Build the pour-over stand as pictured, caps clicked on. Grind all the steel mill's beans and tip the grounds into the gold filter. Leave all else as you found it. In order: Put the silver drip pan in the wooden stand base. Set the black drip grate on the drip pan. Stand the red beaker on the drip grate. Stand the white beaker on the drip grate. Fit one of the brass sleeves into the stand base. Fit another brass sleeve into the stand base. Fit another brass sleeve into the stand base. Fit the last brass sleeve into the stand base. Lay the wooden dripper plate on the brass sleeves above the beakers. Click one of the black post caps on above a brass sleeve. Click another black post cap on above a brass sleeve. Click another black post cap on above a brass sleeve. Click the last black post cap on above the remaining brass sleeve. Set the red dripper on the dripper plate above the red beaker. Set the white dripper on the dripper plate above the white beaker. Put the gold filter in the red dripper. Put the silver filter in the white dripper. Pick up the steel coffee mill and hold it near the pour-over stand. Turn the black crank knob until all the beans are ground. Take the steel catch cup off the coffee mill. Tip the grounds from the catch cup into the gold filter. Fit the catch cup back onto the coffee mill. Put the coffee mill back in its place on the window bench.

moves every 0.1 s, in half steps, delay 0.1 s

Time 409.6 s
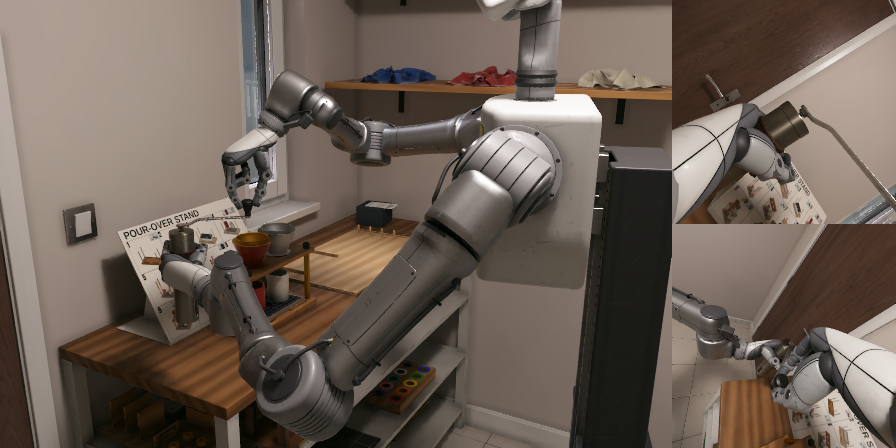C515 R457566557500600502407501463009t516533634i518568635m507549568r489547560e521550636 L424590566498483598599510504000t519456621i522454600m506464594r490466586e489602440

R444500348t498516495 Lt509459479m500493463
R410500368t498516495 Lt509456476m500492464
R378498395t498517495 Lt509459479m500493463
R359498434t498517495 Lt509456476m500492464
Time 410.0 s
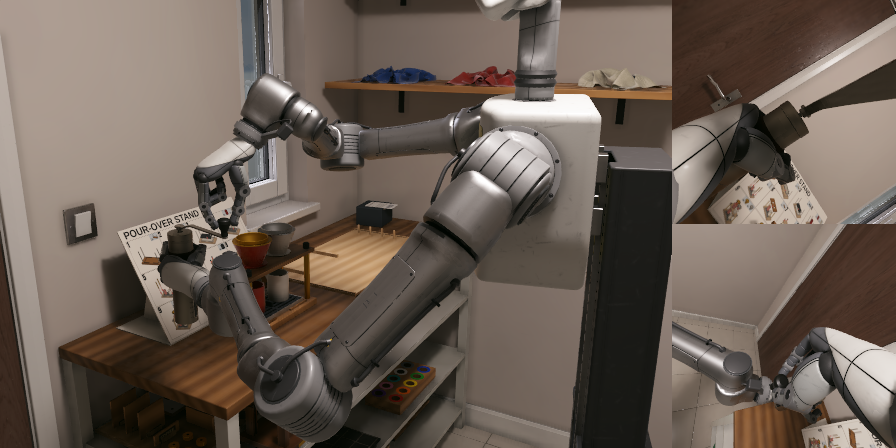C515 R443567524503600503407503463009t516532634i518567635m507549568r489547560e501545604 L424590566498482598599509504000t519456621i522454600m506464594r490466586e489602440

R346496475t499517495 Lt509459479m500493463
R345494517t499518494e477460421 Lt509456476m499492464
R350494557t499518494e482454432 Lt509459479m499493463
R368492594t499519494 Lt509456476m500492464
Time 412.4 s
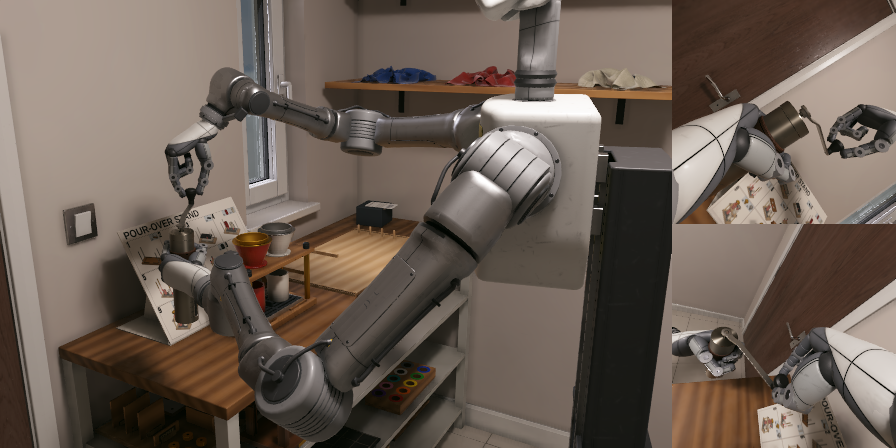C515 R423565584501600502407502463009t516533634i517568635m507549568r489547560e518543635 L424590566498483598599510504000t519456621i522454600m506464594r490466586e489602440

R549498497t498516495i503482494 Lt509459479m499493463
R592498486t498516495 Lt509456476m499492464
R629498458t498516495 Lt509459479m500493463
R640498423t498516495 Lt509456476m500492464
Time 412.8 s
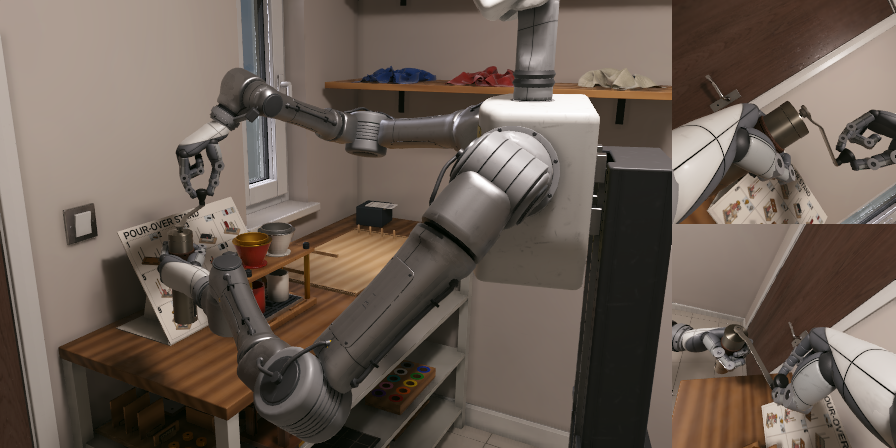C515 R432565583501600502407502463009t516533634i518568635m507549568r489547560e524544640 L424590566498483598599510504000t519456621i522454600m506464594r490466586e489602440

R621502381t498516495 Lt509459479m500493463
R586504349t498516495 Lt509456476m500492464
R538502330t498516495 Lt509459479m500492463
R496502325t498516495 Lt509456476m500492464
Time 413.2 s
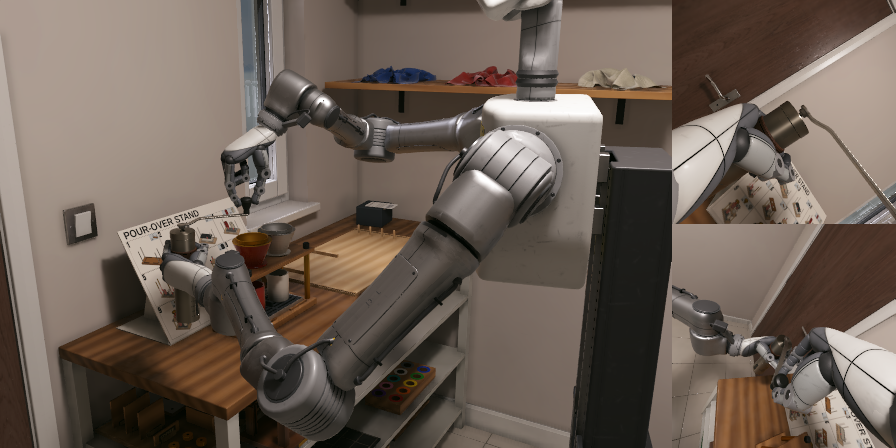C515 R457566557500600502407501463009t516533633i518568635m507549568r489547560e519548634 L424590566498483598599510504000t519456621i522454600m506464594r490466586e489602440

R452502333t498516495 Lt509459479m500492463
R416500353t498516495 Lt509456476m500492464
R380498383t498516495 Lt509459479m500492463
R354498419t499517495e450464381 Lt509456476m500492464
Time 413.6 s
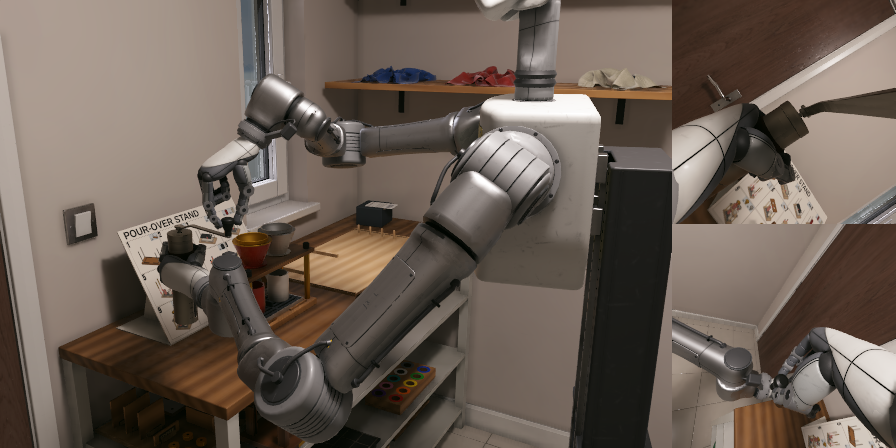C515 R447567528502600503407503463009t516532634i518567635m507549568r489547560e505546613 L424590566498482598599510504000t519456621i522454600m506464594r490466586e489602440

R336498465t499517495 Lt509459479m500492463
R331496513t499518495i501484494 Lt509456476m499492464
R341494561t499518494 Lt509459479m499492463
R360492601t499519494 Lt509456476m500492464
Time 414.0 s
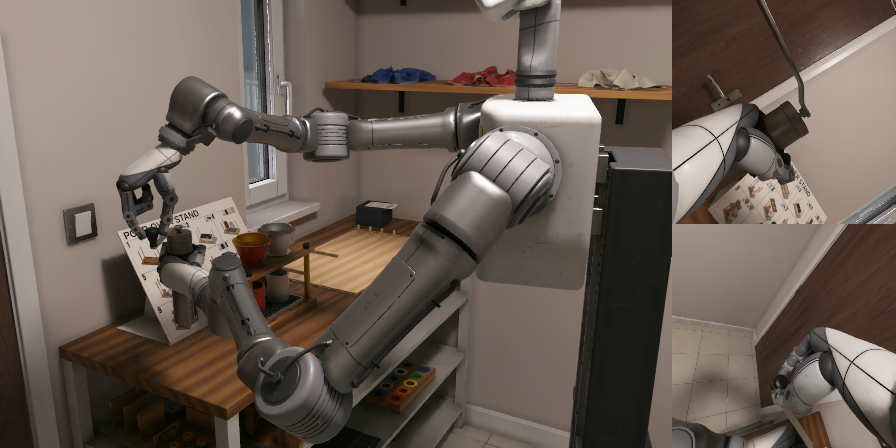C515 R411567519504600503407505463010t515531634i517566635m507549568r489547560e495536586 L423590565498482598600509504000t519456621i522454600m506464594r490466586e489601440

R392492639t499519494 Lt509459479m500492463
R430492664t499519495 Lt509456476m500492464
R477492679t499518495 Lt509459479m500492463
R519492680t499518495e527510621 Lt509456476m500492464
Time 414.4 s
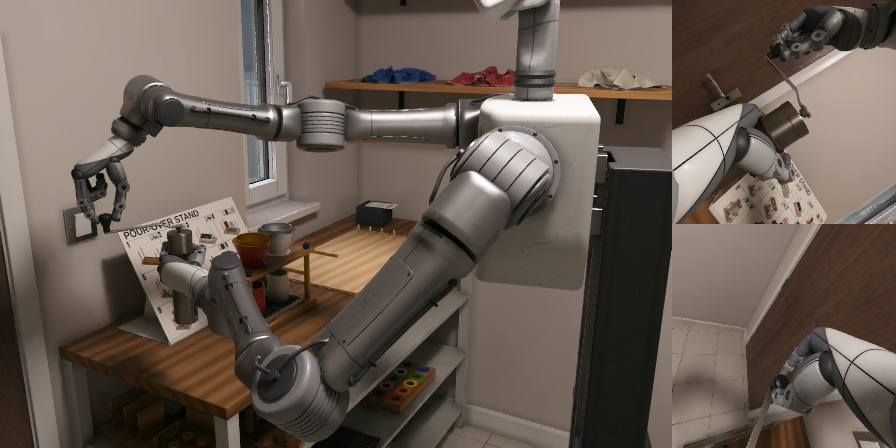C515 R390566547503600502407503463010t515532634i517566635m507549568r489547560e495531588 L424590566498483599600509503000t519456621i522454600m506464594r490466586e488601440

R566492668t499517494e550526663 Lt509459479m500492463
R606494645t499517494e571534675 Lt509456476m500492464
R643494611t499517495i503483494e592544669 Lt509459479m500492463
R663494567t498516495e601540644 Lt509456476m500492464
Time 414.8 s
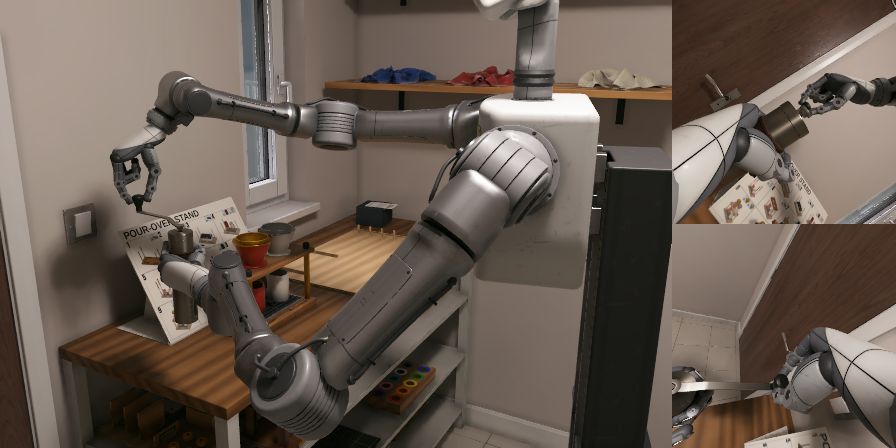C515 R405566579500600502407501463009t516533633i517567635m507549568r489547560e510538625 L424590567498484599599510503000t519456621i522454600m506464594r490466586e488601439

R673496520t498516495e598532615 Lt509459479m500492463
R673498476t498516495e583522584 Lt509456476m500492464
R659500429t498516495 Lt509459479m500492463
R635502390t498516495 Lt509456476m500492464
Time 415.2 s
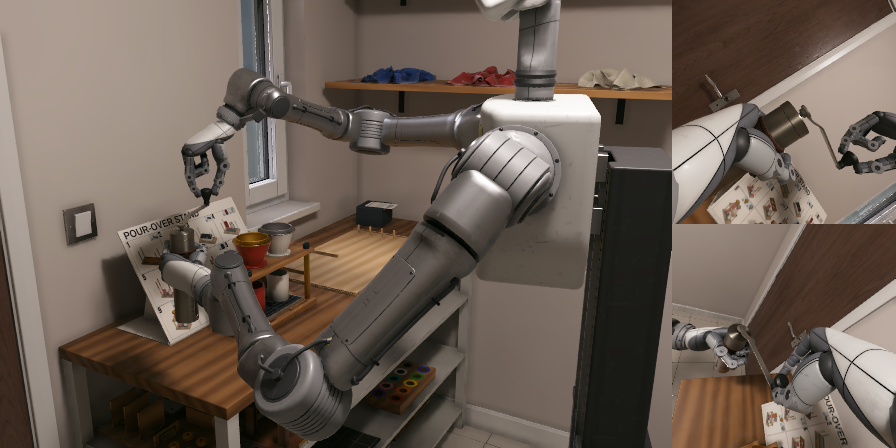C515 R440565581499600502407500463009t516533633i517568635m507549568r489547560e528544644 L424590566498483599599510504000t519456621i522454600m506464594r490466586e489602440

R600502357t498516496i503482494 Lt509459479m500492463
R561502336t498516496 Lt509456476m500492464
R515502326t498516495 Lt509459479m499492463
R471502330t498516495 Lt509456476m499492464
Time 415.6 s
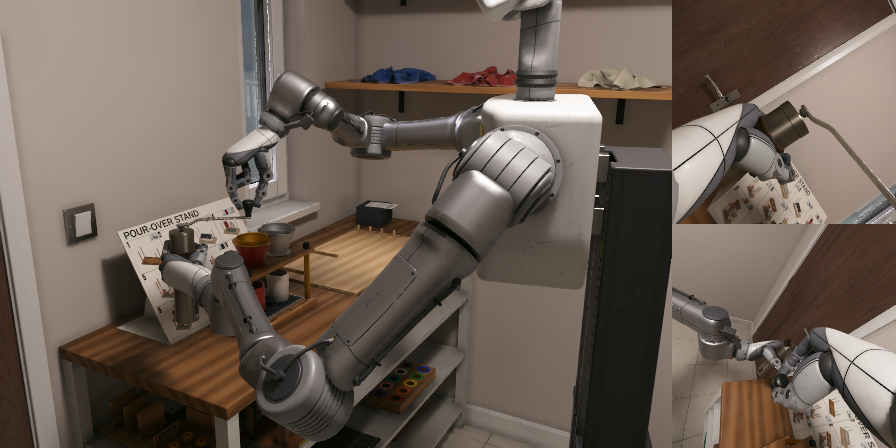C515 R457566556500600502407501463009t516533634i517568635m507549568r489547560e521546637 L424590566498483598599510504000t519456621i522454600m506464594r490466586e489602440

R428500345t498515495 Lt509459479m500492463
R393500369t498516495 Lt509456476m500492464
R361498404t498517495 Lt509459479i500499457m500492463
R343496446t498517494 Lt509456476m500492464
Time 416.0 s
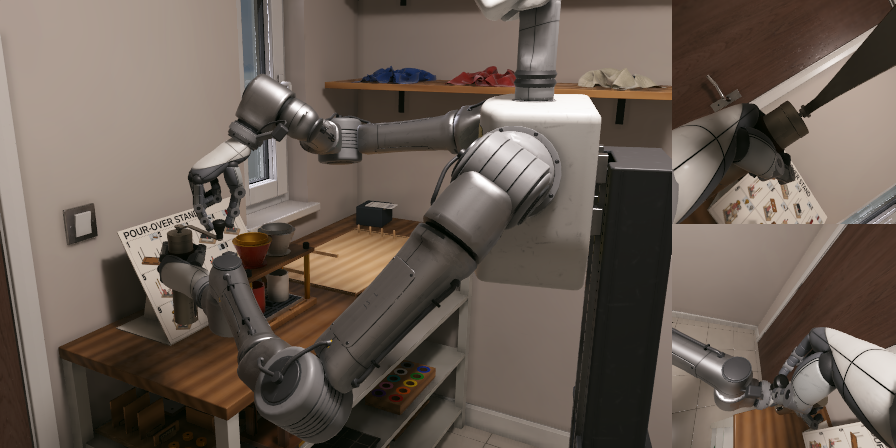C515 R440567522503600503407504463009t516532634i517567635m507549568r489547560e500542602 L424590565498482598599510504000t519456621i522454600m506464594r490466586e489602440

R332496495t498517494e470466403 Lt509459479m500492463
R334494542t498518494i502484494e478460417 Lt509456476m500492464
R352492590t499519494i502486495e485464436 Lt509459479m500492463r502490466
R378492625t499520494e492466454 Lt509456476i499498457m499492464e495496503
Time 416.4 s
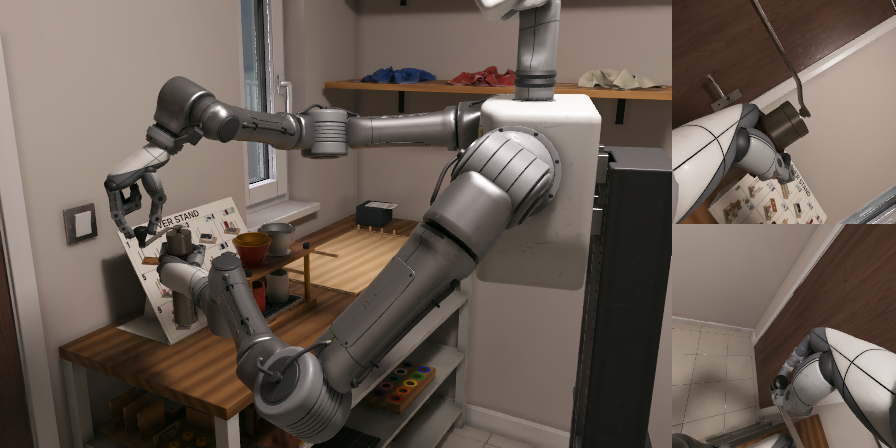C515 R410567520504600503407505463010t515530634i517565635m507549568r489547560e495535587 L423590565498482598600509504000t519456621i522454600m506464594r490466586e489601440

R416492656t499519494 Lt509459479m499492463
R455490675t499519495 Lt509456476m500492464
R505492680t499518495i502485495 Lt509459479m500492463r502489465
R549492673t499518495 Lt509456476m500492464r502488467
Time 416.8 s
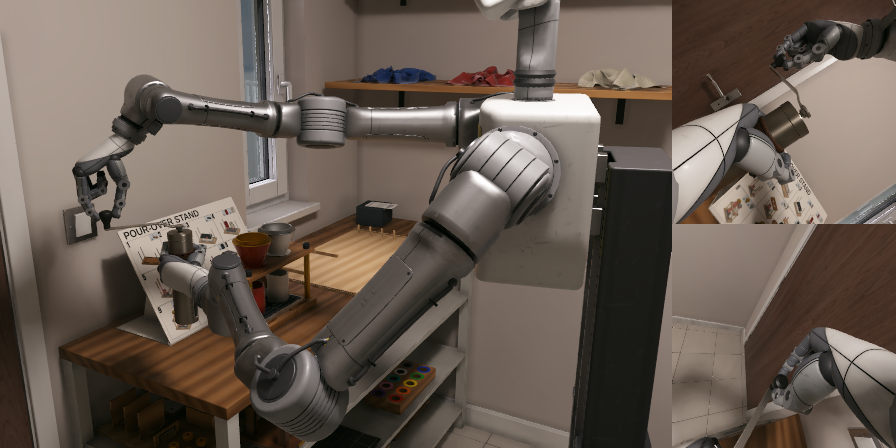C515 R390566553502600502407503463010t515532634i518566635m507549568r489547560e496531593 L424590566498483599599510503000t519456621i522454600m506464594r490467586e488600440

R593492654t498517495i502483494e563532674 Lt509459479m500492463r502488465
R628494624t498517495e587532676 Lt509456476m500492464r502490466
R656494582t498517495 Lt509459479i498498457m500492463r502489465
R672496540t498517495 Lt509456476m500492464r502488467
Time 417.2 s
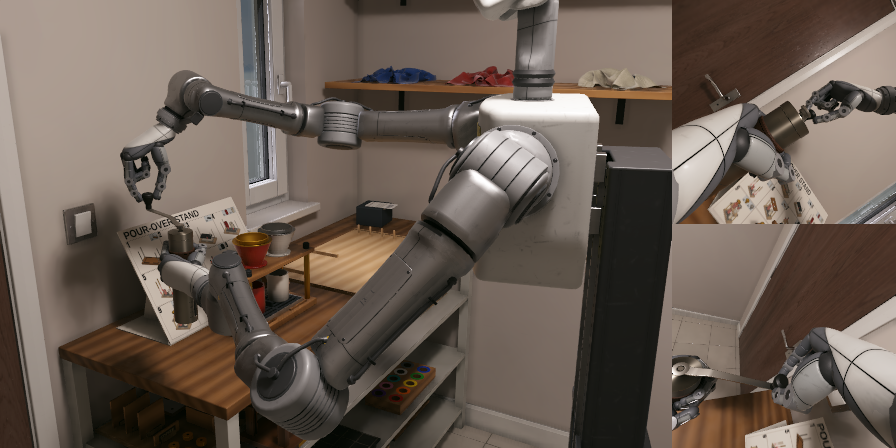C515 R406565580500600502407501463009t516533634i517567635m507549568r489547560e508537622 L424590567498484599599510503000t519456621i522454600m506464594r490467586e488601439

R674496492t498516495i502483494 Lt509459479m500492463r502490466
R666500448t498516495 Lt509456476m500492464r502489467
R645502404t498516495i503482494 Lt509459479m500492463
R617502368t498515495 Lt509456476i499498457m500492464r502488465
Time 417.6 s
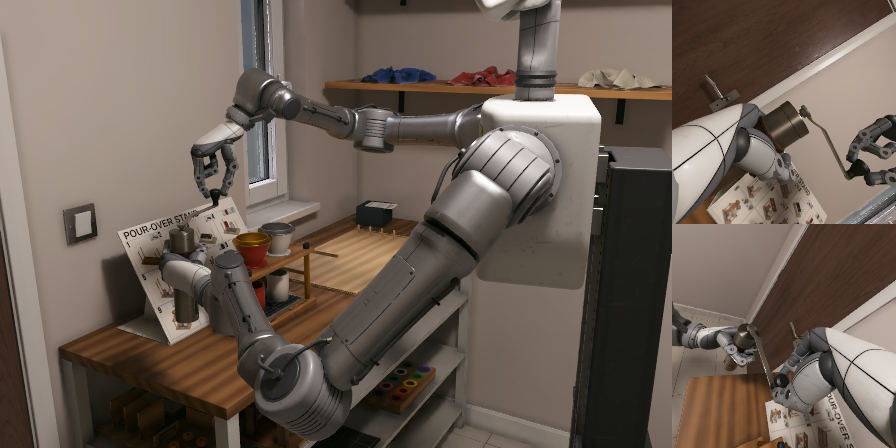C515 R440565581499600502407500463009t516533634i516568635m507549568r489547560e528543644 L424590566498483599599510504000t519456621i522454600m506464594r490467586e488601440

R577502341t498515495 Lt509459479m500492463
R537502328t498515495 Lt509456476m500492464r502490466
R488502327t498516495 Lt509459479m499492463r502489465
R446500336t498516495 Lt509456476m499492464r502488467
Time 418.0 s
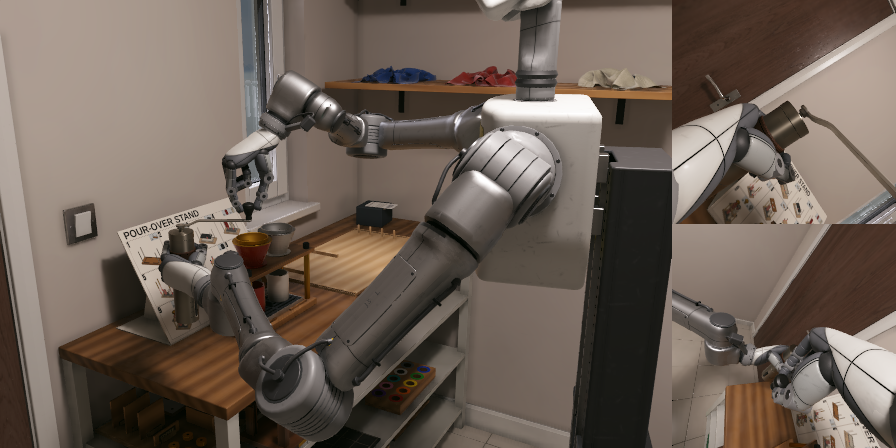C515 R457566546501600502407501463009t516533633i517568635m507549568r489547560e513545627 L424590566498483598599510504000t519456621i522454600m506464594r490467586e489602440

R407500360t498516495 Lt509459479m500492463r502490466
R375500389t498516495e436476369 Lt509456476m500492464r502489467
R350498431t498517495e453470384 Lt509459479m500492463r502489465
R336496475t498517495e464468394 Lt509456476m500492464r501488465
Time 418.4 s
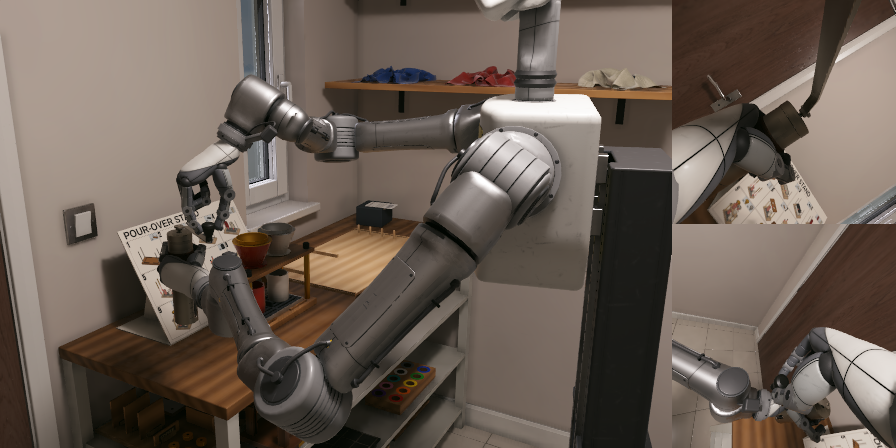C515 R435567519503600503407504463009t516532634i517567635m507549568r489547560e499539600 L423590565498482598599509504000t519456621i522454600m506464594r490467586e489602440

R333494525t498518495e475470410 Lt509459479m500492463r502490466
R344494568t498519494i502485494e483472424 Lt509456476m500492464r501488467
R366492612t498519494e491470448 Lt509459479m500492463r502488465
R399492645t498519494 Lt509456476m499492464e499500506
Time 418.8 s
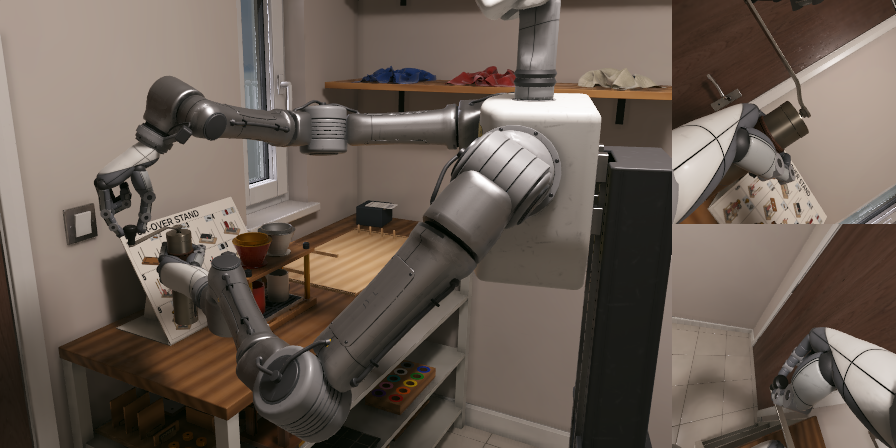C515 R402567525504600503407505463010t515531634i517566635m507549568r489547560e495532583 L423590566498483598600509504000t519456621i522454600m506464594r490467586e488601440

R439490670t498519495 Lt509459479m499492463r502490466
R485492678t498518495 Lt509456476m500492464
R529490680t498517495i503484495e531512633 Lt509459479m500492463r501488467
R572494665t498517494i503483494 Lt509456476m500492464r502488465
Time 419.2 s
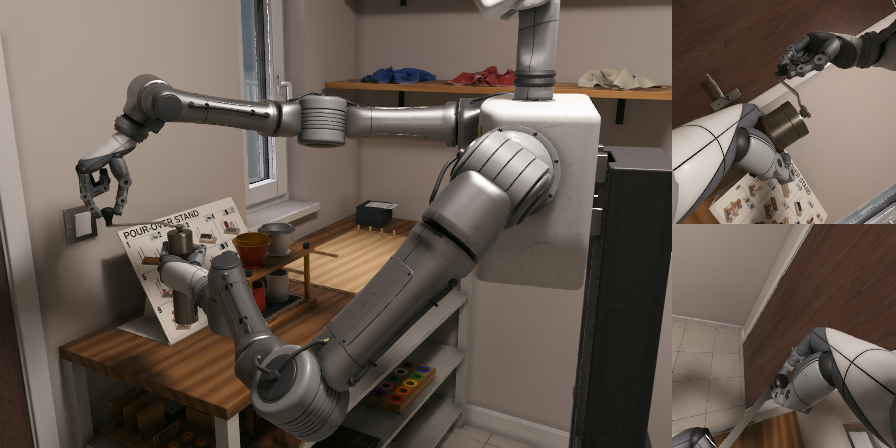C515 R391566558502600502407503463009t516533634i517567635m507549568r489547560e498531598 L424590566498484599599510503000t519456621i522454600m506464594r490467586e488601440

R616494636t498516495 Lt509459479m500492463r501488467
R639494600t498516495 Lt509456476m500492464r501488465
R631494552t498516495 Lt509459479m500492463r502490466
R600496518t498515495 Lt509456476m500492464r502489467
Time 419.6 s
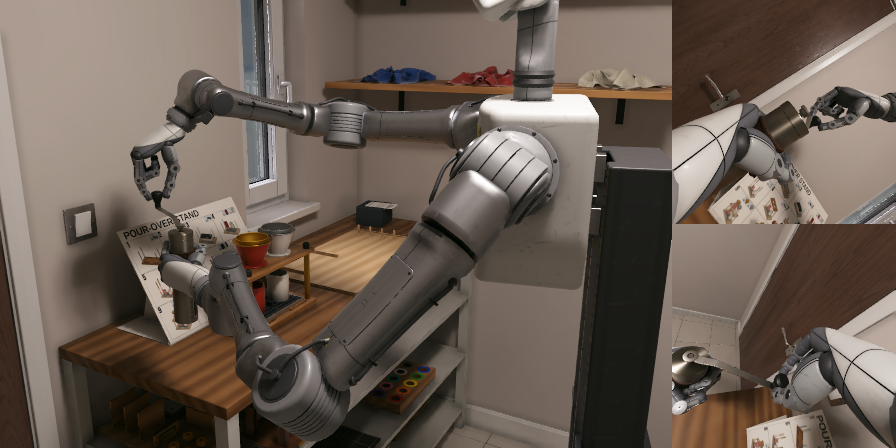C515 R410565582500600502407501463009t516533634i518568635m507549568r489547560e511537626 L424590567498483599599511504000t519456621i522454600m506464594r490467586e489602439

R553500501t498516495i502482494 Lt509459479m500492463r502488465
Rt498516495 Lt509456476m500492464r502488467
Rt498516495 Lt509459479m500492463r502490466
Rt498516495 Lt509456476m500492464
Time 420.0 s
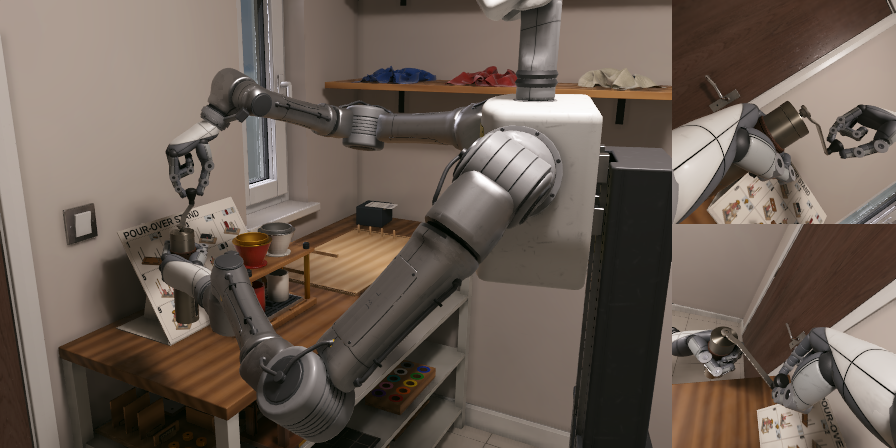C515 R423565584501600502407501463009t516533634i517568635m507549568r489547560e519540636 L424590566498483598599510504000t519456621i522454600m506464594r490467586e489602440

R506496499t498516495 Lt509459479m500492463r502489465
Rt498516495 Lt509456476m500492464r502488467
Rt498516495 Lt509459479m500492463r502488465
Rt498516495 Lt509456476m500492464r502490466
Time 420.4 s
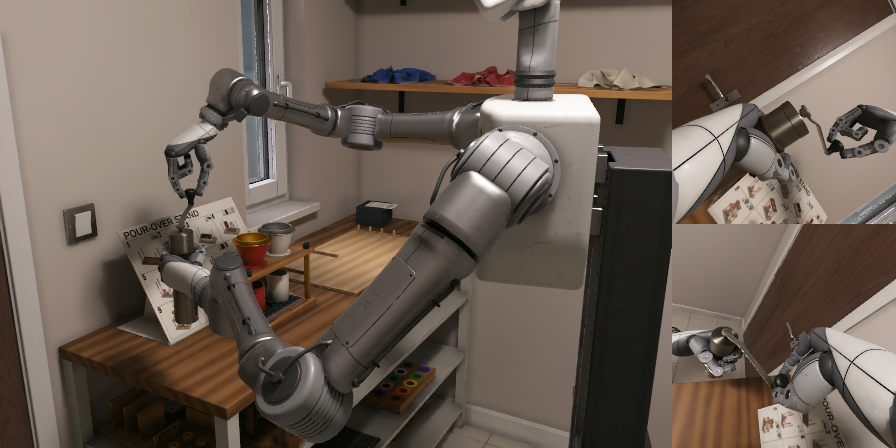C515 R423565584501600502407502463009t516533634i517568635m507549568r489547560e519540636 L424590566498483598599510504000t519456621i522454600m506464594r490467586e489602440

Rt498516495 Lt509459479m500492463
Rt498516495 Lt509456476m500492464r502488467
Rt498516495 Lt509459479m499492463r502488465
Rt498516495 Lt509456476m499492464r501488467
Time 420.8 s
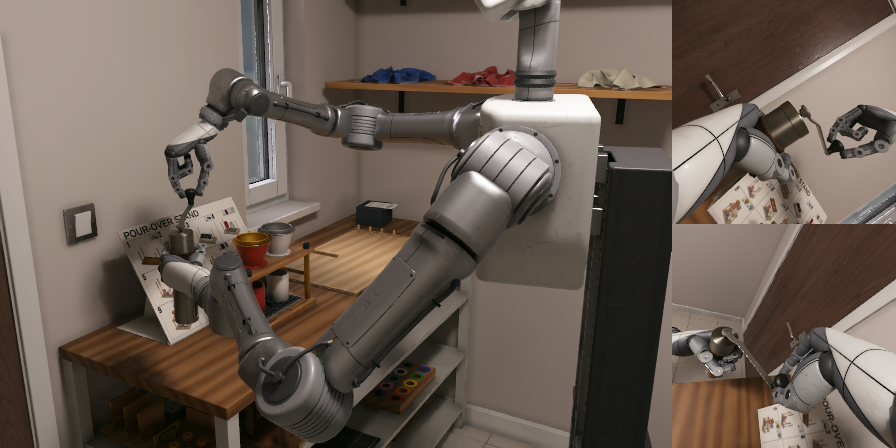C515 R423565584501600502407502463009t516533634i517568635m507549568r489547560e519540636 L424590566498483598599510504000t519456621i522454600m506464594r490467586e489602440

Rt498516495 Lt509459479m500492463r502490466
Rt498516495 Lt509456476m500492464
Rt497516495 Lt509459479m500492463r502489465
Rt497516495 Lt509456476m500492464r501488467
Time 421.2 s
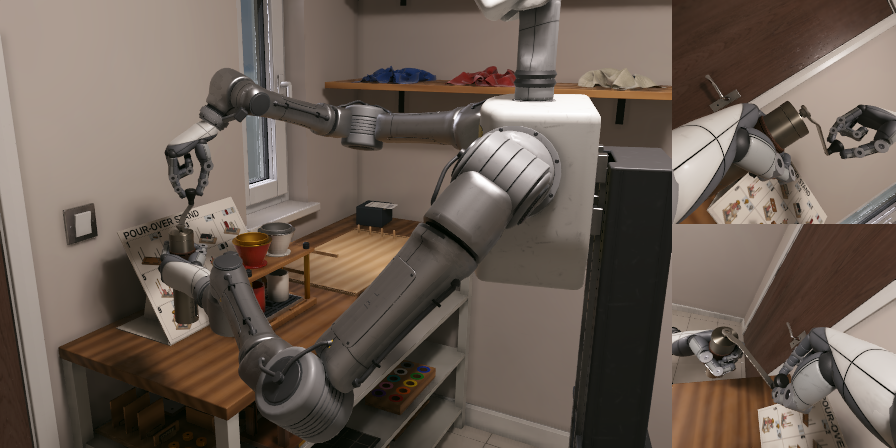C515 R423565584501600502407502463009t516533634i517568635m507549568r489547560e519540636 L424590566498483598599510504000t519456621i522454600m506464594r490467586e489602440

Rt498511497i502487496 Lt509459479m500492463r502488465
Rt499503499i500496499 Lt509456476m500492464r502490466
Rt500499500i500501500 Lt509459479m500492463
Lt509456476m500492464r502488467
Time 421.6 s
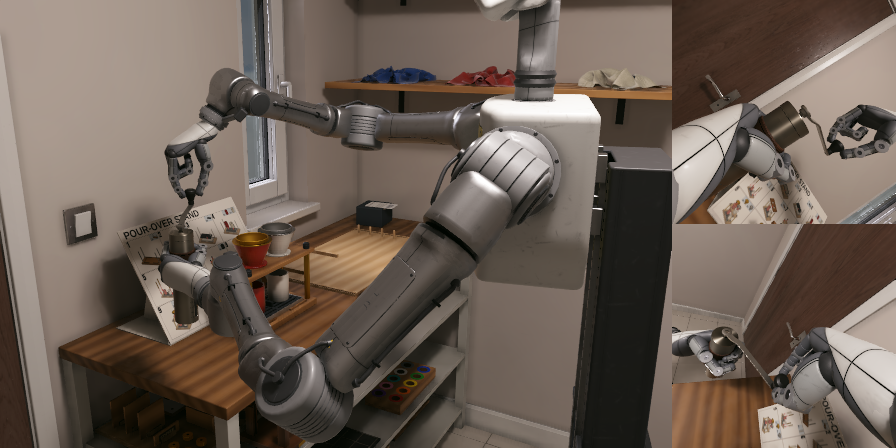C515 R423565584501600502407502463010t516532634i517569635m507549568r489547560e519540636 L424590566498483598599510504000t519456621i522454600m506464594r490467586e489602440

Rt500499500 Lt509459479m500492463r502488465
Rt500499500i500500499 Lt509456476m500492464r501488467
Rt499497500i500502500 Lt509459479m500492463r502488465
Ri500503500 Lt509456476m500492464r502490466
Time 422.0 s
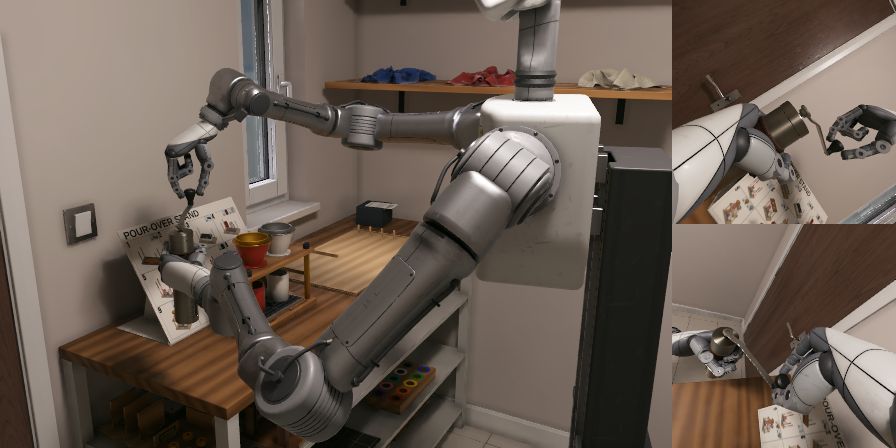C515 R423565584501600502407502463012t515531634i517571635m507549568r489547560e519540636 L424590566497483598599510504000t519456621i522454600m506464594r490467586e489602440

Lt509459479m500492463
Lt509456476m500492464r501488467
Rt500499500m500499505r500498504 Lt509459479m499492463r502488465
R502494498498500500500t500498500m500499506r500497507 Lt509456476m499492464r502488467
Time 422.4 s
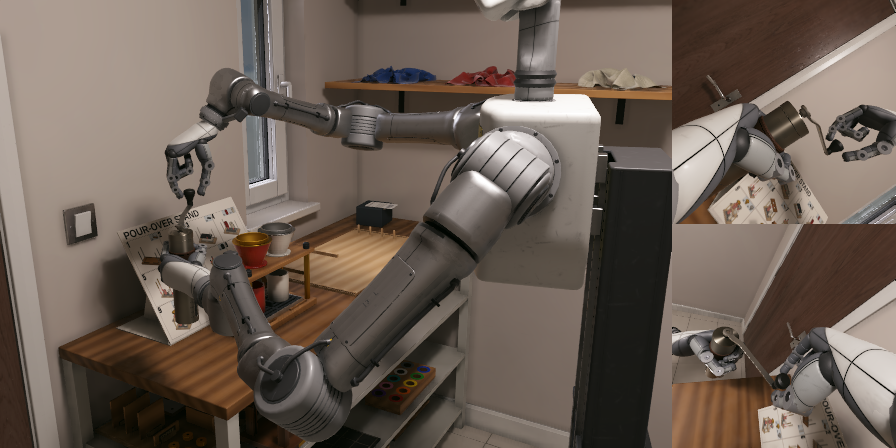C515 R423565584501600502407502463016t515529634i517574635m507549568r489547560e519540636 L424590566497483598599510505000t519456621i522454600m506464594r490467586e489602440

R500492498496500499500t500501501i499499500m499499511r500497510 Lt509459479m500492463r502488465
Rt500503501i499496500 Lt509456476m500492464r502490466
Rt501504500 Lt509459479m500492463
Rt501505500i500495500 Lt509456476m500492464r501488467
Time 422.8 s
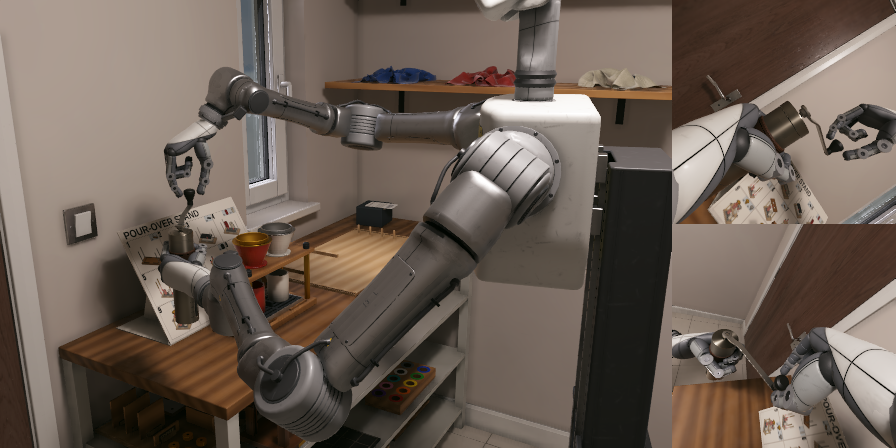C515 R422565584502600500407502463013t515530635i516572635m506547579r489543571e519539636 L424590566497483598599510505000t519456621i522454600m506464594r490467586e489602440

Rt501505500i501495500m500500501 Lt509459479m500492463r502488465
Ri500499500 Lt509456476m500492464r501488467
Rt500504498i500494498 Lt509459479m500492463r502488465
Rt501511496i502487496m500500497r500500497 Lt509456476m500492464r502490466
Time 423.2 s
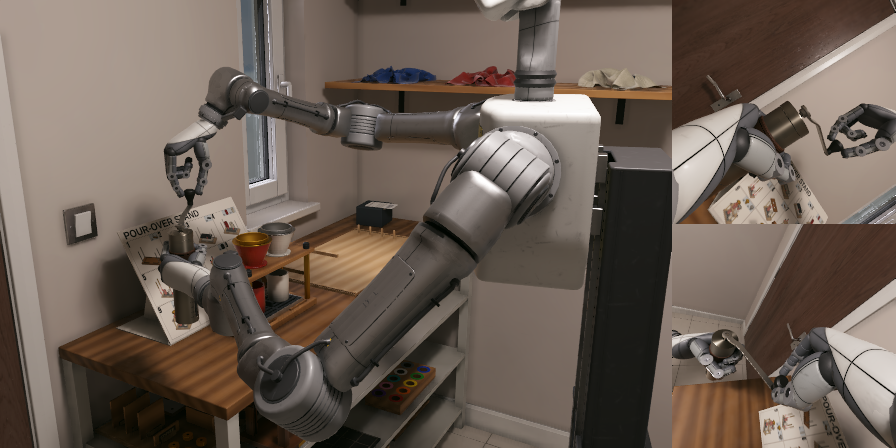C515 R422564584502600500407502463009t516533635i517570636m507547580r489543571e519539636 L424590566497483599599510504000t519456621i522454600m506464594r490467586e489602440

Rt501517494i503481494 Lt509459479m500492463
Rt501517494m500500496r500500497 Lt509456476m500492464r501488467
Rt501518495m500500497r500500497 Lt509459479m500492463r502488465
Rt501517495m500500497r500500497 Lt509456476m500492464r501488467
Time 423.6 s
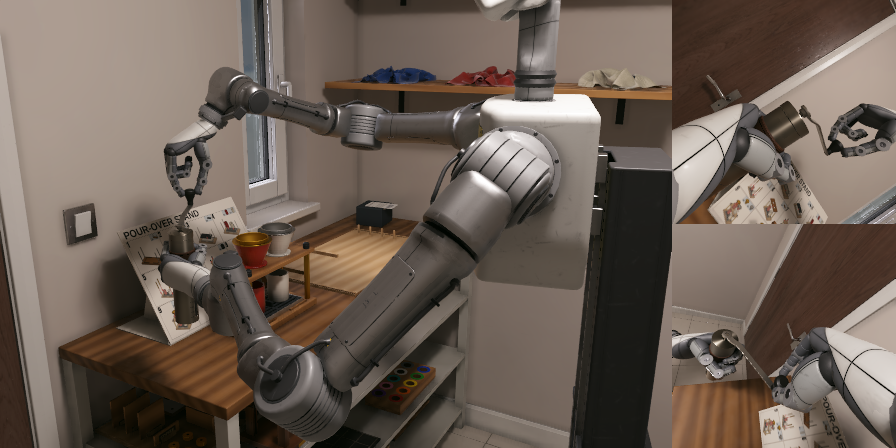C515 R422565584502600500407502463007t516534634i517568635m507547576r489543568e519539636 L424590566497483599599510504000t519456621i522454600m506464594r490467586e489602440

Rt501517495m500500497r500500497 Lt509459479m500492463r502488465
Rt501517494m500500497r500501497 Lt509456476m500492464r502490466
Rt501517494m500500497r500501497 Lt509459479m500492463
Rt501517494m500500497r500501497 Lt509456476i500498457m500492464r501488467
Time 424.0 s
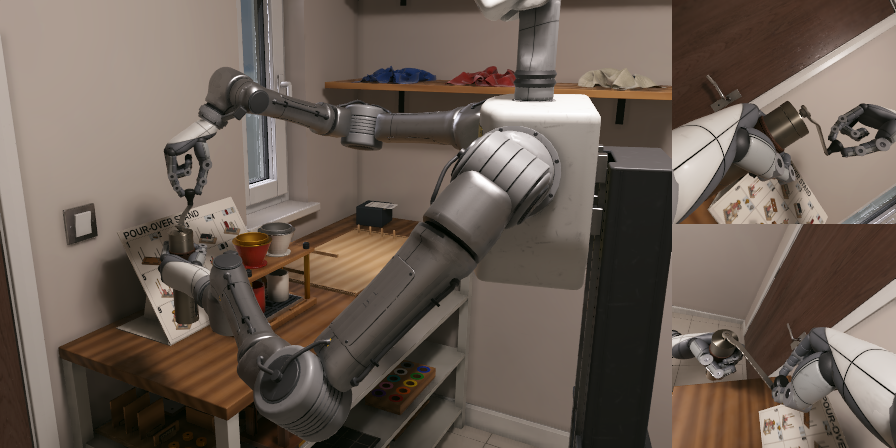C515 R422565584502600500407502463007t516534634i517568635m507547573r489544564e519539636 L424590566497483599599510504000t519456621i522454600m506464594r490467586e489602440

Rt501517495m500500497r500501498 Lt509459479m499492463r502488465
Rt501517495m500500497r500501498 Lt509456476m499492464r501488467
Rt502517495i503482494m500501498r500501499 Lt509459479m500492463r502488465
R502498498t502517495m500501498r500501499 Lt509456476i499498457m500492464r502490466
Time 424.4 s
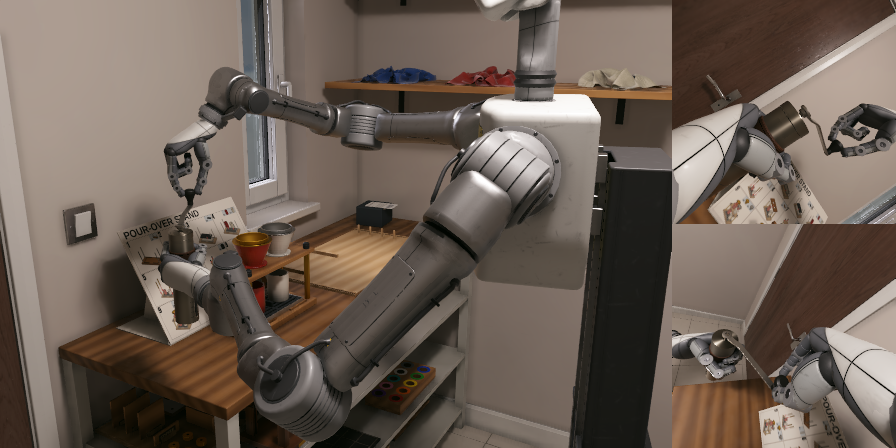C515 R422565584502600500407502463008t516534634i517568635m507547569r489546561e519539636 L424590566497483599599510504000t519456621i522454600m506464594r490467586e489602440

R502500498t501517494 Lt509459479m500492463
Rt502517494 Lt509456476m500492464r501488467
Rt502517494 Lt509459479m500492463r502488465
Rt502517495 Lt509456476m500492464r502488467
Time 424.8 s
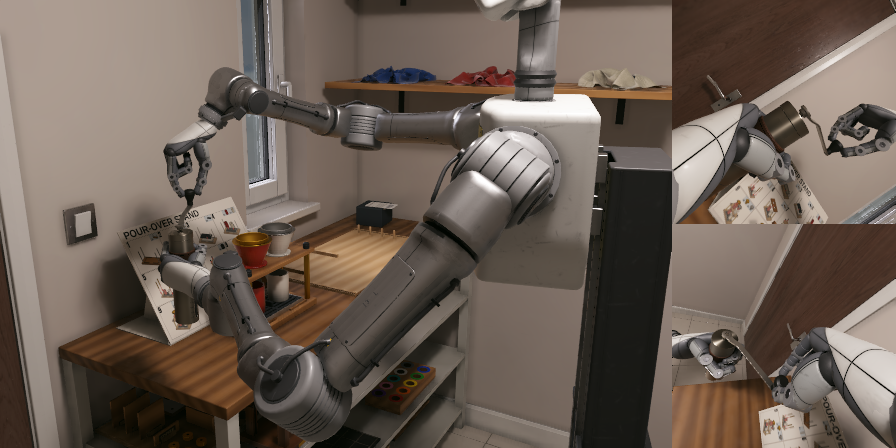C515 R422565584502600500407502463008t516534634i517568635m507548567r489546560e519539636 L424590566497483599599510505000t519456621i522454600m506464594r490467586e489602440

Rt502517495 Lt509459479m500492463r502488465
R527500499t502517495 Lt509456476m500492464r502490466
R565502501t502518494 Lt509459479m500492463
R607502482t502517495 Lt509456476m500492464r501488467
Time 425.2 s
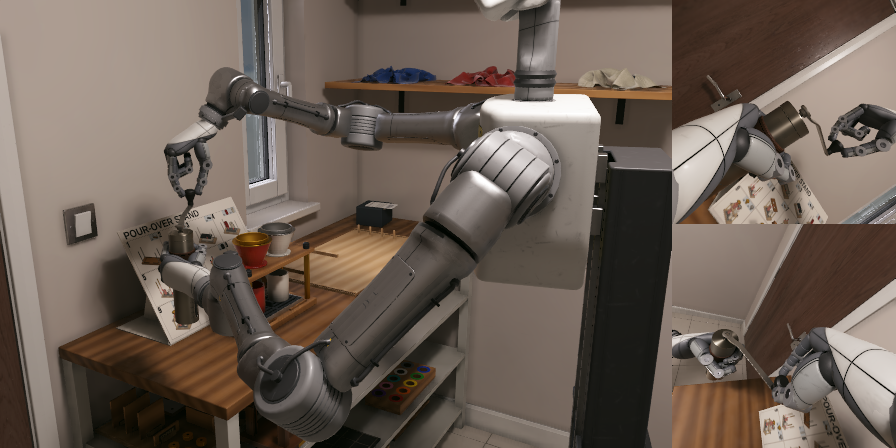C515 R425565584501600500407501463008t516534634i517568635m507548567r489546560e522541639 L424590566497483599599510504000t519456621i522454600m506464594r490467586e489602440

R639500451t502517495i502482494e551508546 Lt509459479m500492463r502488465
R638498409 Lt509456476m500492464
R612498370 Lt509459479m500492463r501488467
R569502342 Lt509456476m500492464r501488465
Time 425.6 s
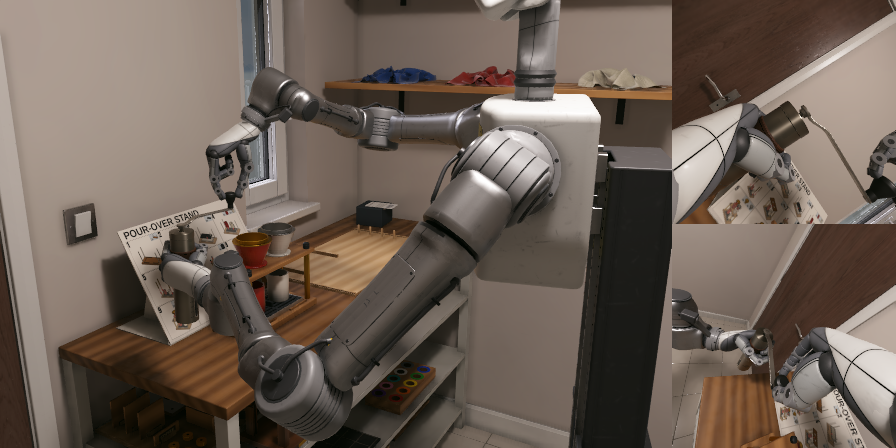C515 R451565571500600500407500463008t516535634i517568635m507548567r489546560e528542644 L425590567498483599599511504000t519456621i522454600m506464594r490467586e489602440

R525502324 Lt509459479m500492463r502490466
R478500326 Lt509456476m499492464
R437500339 Lt509459479i498498457m499492463r502488467
R400500367498500500500 Lt509456476m500492464r502488465
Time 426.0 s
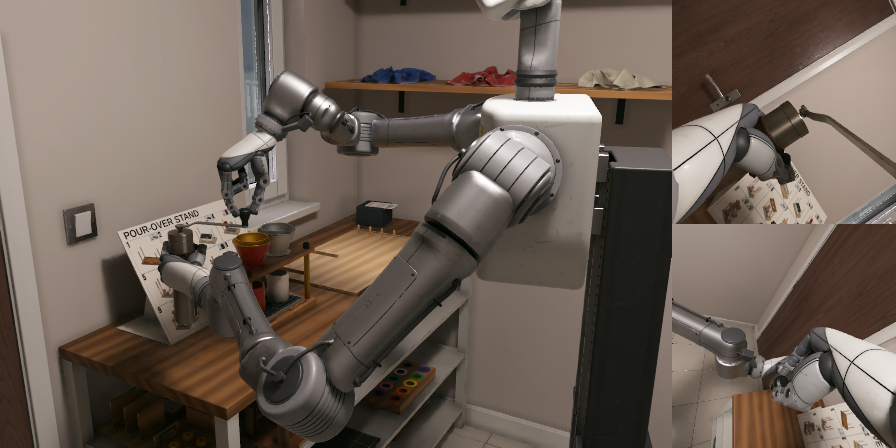C515 R453566536502600501407502463008t516533634i517567635m507548567r489546560e508542620 L423590566498482598599510504000t519456621i522454600m506464594r490467586e489602440

R368500397t502519494i502484495 Lt509459479m500492463r502488467
R346500442t502518494 Lt509456476m500492464r502488465
R334500487t503519494 Lt509459479m500492463r501488467
R335500536 Lt509456476m500492464r501488465
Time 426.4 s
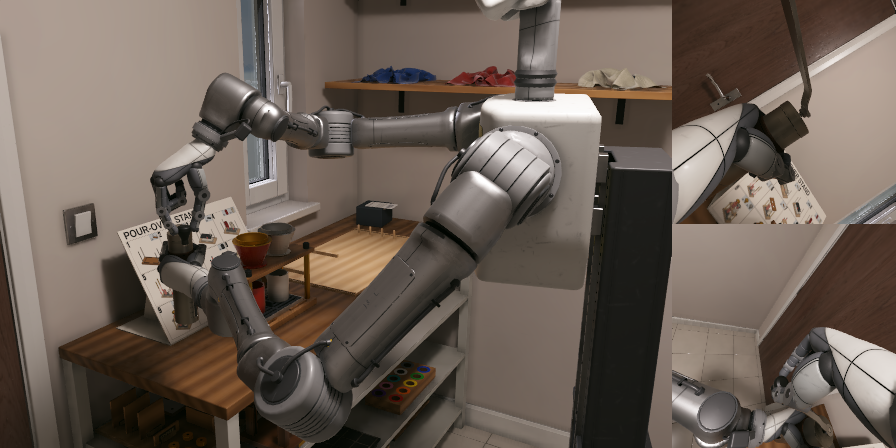C515 R425566517504600501407504463008t516533634i517567635m507548567r489546560e497537594 L424590566498482598600509503000t519456621i522454600m506464594r490467586e489602440

R346500578e484466428 Lt509459479i499498457m500492463r501488467
R373500620t503518494 Lt509456476m500492464r502488466e493494503
R406498654 Lt509459479m499492463r502488467
R449498674 Lt509456476m499492464r502488466
